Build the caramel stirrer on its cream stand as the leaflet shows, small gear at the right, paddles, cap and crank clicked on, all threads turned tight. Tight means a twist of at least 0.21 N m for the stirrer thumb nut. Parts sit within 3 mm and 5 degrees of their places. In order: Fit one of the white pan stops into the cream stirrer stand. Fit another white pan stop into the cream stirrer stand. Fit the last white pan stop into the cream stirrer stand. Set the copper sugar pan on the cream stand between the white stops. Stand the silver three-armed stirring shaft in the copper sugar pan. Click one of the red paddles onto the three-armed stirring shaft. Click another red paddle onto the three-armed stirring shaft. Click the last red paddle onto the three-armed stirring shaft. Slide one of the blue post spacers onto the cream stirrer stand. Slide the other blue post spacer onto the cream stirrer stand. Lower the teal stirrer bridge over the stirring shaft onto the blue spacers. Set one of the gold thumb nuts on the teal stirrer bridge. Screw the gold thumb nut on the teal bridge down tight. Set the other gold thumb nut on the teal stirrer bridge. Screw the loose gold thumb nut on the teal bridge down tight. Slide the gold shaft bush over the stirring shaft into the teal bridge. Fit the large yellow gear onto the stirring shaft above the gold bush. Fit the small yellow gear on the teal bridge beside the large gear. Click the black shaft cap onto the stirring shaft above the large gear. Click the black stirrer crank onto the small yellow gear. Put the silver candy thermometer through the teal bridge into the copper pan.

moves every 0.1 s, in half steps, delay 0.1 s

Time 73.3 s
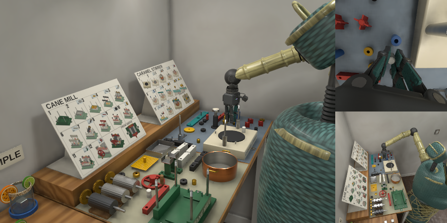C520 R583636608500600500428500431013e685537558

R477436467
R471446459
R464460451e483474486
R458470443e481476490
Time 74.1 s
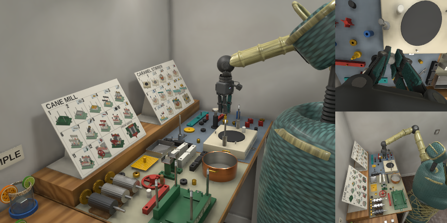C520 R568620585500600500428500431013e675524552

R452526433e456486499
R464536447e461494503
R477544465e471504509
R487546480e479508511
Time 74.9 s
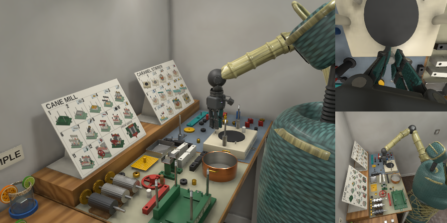C520 R557632570500600500428500430013e664523553

hold
R500502500
R500506500
R500510500
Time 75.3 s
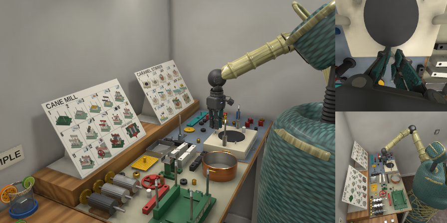C520 R557633570500600500428500430013e664523553

R499512498
R499512498
R499510498
R500510500
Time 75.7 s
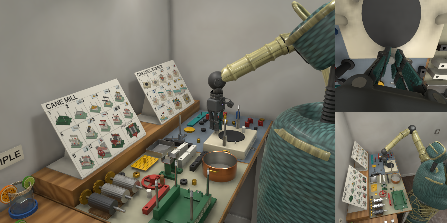C520 R557635570500600500428500430013e663524554

R500512500
R498512501
R500512500
R500510500
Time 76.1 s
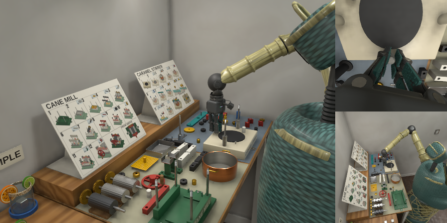C520 R557638570500600499428500430013e662524554

R500506500
hold
hold
R500500500
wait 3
R500500500500500500515
hold
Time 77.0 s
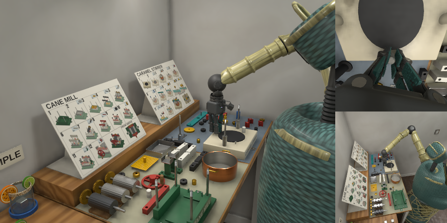C520 R557638570500600500428500430013e662524554

hold
hold
R497492499
R497474499
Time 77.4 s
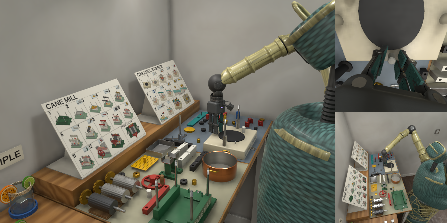C520 R557638570500600499428500430028e662524554

R499452498500500500506
R496434493e516480480
R488428486e512478480
R480434476e500476479
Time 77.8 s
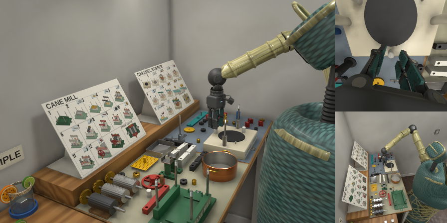C520 R557629570500600500428499431034e665521551

R472442465e488472477
R462452450e474472478
R453464439e464472479
R445476427e450472479
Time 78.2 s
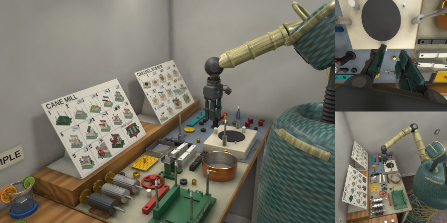C520 R550615561500600500428500430034e660514545

R439484421500500500500e442472477
R436492416e435474476
R435496413e430476476
R436500414e429478475
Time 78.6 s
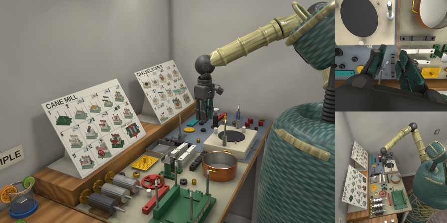C520 R537612543500600500428500431034e645508540

R436500414e428482473
R435500413e427484471
R435500413e426486467
R434500415e426488465
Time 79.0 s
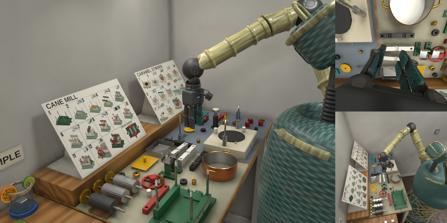C520 R523612524500600500428500430034e629503533

R434498415e426490465
R436498414e427492462
R436500414e428494459
R436500414e427496458
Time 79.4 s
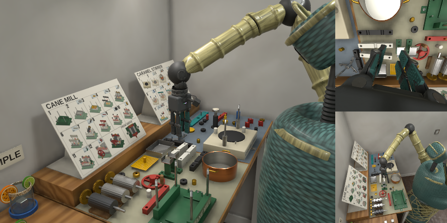C520 R508612505501600500428500430034e612501524

R436500414e429498457
R436500416e430502454
R437504418e432506455
R443512424e433508456
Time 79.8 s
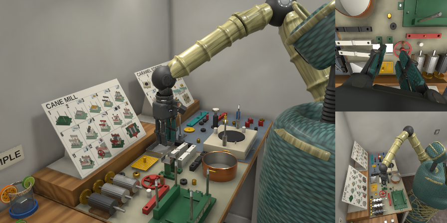C520 R494612487501600500428500431034e596502514

R449522430e438512461
R453532439e441516466
R461542448e443520470
R467552456e446522475
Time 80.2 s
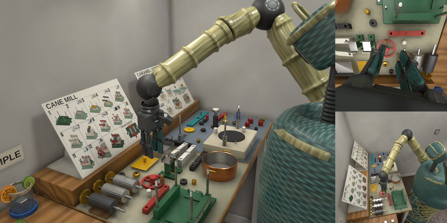C520 R484617474501600500428500431034e585504507

R475562466e450524479
R482572476501500502500e452526483
R489574483e458528489
R493564490
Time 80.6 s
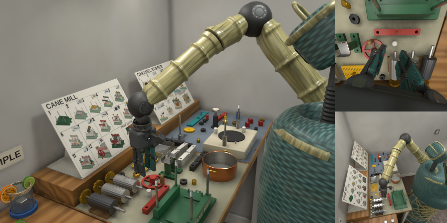C520 R478630466500600500428500431034e574509502

R496546497
R500522500
hold
hold
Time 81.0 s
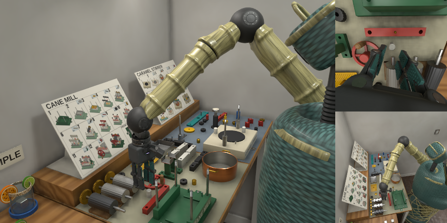C520 R477641465500600500428500431034e568513501

hold
R502502499
R502508499
R502510499
R502512499
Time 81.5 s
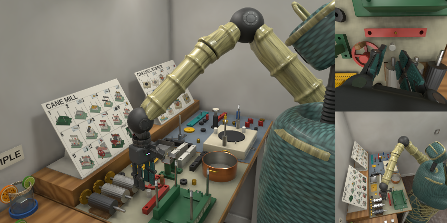C520 R478642465500600500428500431034e568513500

R504510500
R504510500
R504510500
R500500500
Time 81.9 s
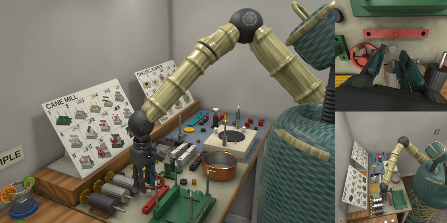C520 R478643465499600500428500430034e567513500

R503498501
hold
R502500499
hold
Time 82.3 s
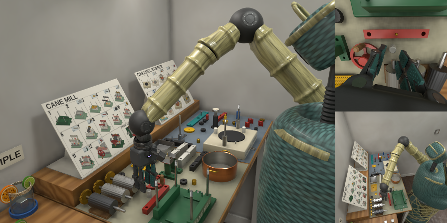C520 R478643465500600500428500430034e568513500

hold
R503494501
R503490501500498500495
R503492496500488500500
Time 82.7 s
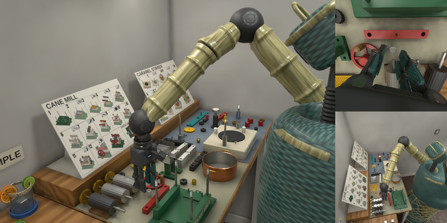C520 R479642465500600500428500430031e568513500

R505498493500476500500
R507500492500470500500
R510500493500468500500
R510500493500468500500e501514527
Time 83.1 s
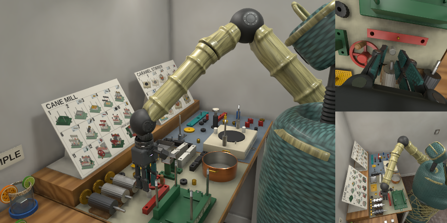C520 R480642463500600500444500417029e569514503

R506500494500470500500
R503500496500482500500
hold
hold
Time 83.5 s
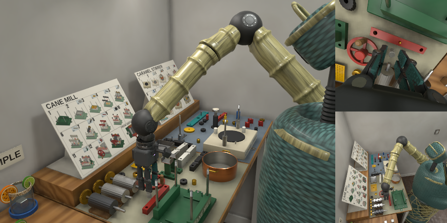C520 R481642462500600500457500410029e569516507

hold
hold
R500504500
R500510500
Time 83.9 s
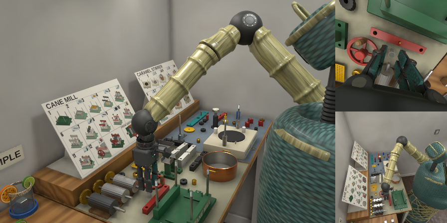C520 R481642462500600500457500410029e569516507

R500512500
R500512500
R500510500
R499510498
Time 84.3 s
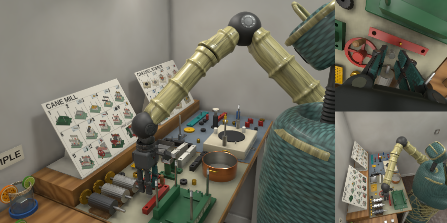C520 R481645462500600500457500410029e568517506

R500510500
R500512500
R500512500
R500512500
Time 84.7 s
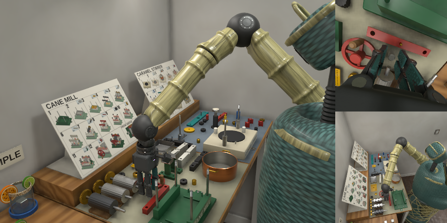C520 R481647462500600500457500410029e566517506

R500510500
R500510500
R500510500
hold
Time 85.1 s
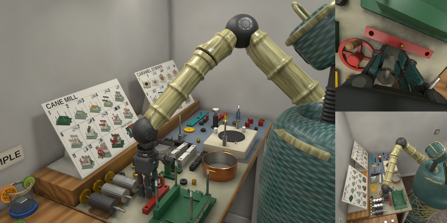C520 R481650462500600500457500410029e565518506

hold
hold
R500500500500500500480
hold
hold
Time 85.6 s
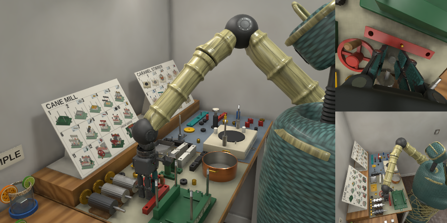C520 R481650462500600500457500410029e565518506

hold
hold
R500498500500500500496
R500490500500500500504
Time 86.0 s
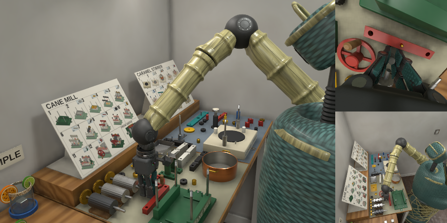C520 R481650462500600500457500410013e565518505

R501470502e514492509
R503444501500504500500e526482511
R504418503500510500500
R504402503500514500500
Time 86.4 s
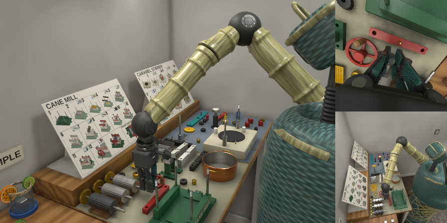C520 R481639463499600500454500411013e571514506

R507394505499516498500e553458497
R509392509499516498500e556462502
R514394513499516498500e557462501
R519400515500516500500e559462500
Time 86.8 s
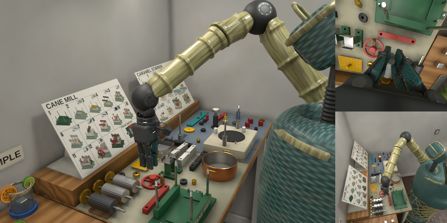C520 R483615464500600500443500418013e583505506

R524408519500516500500e559464500
R529418525499514498500e558470503
R534428529499512498500e558474507
R538440532500512500500e558478510
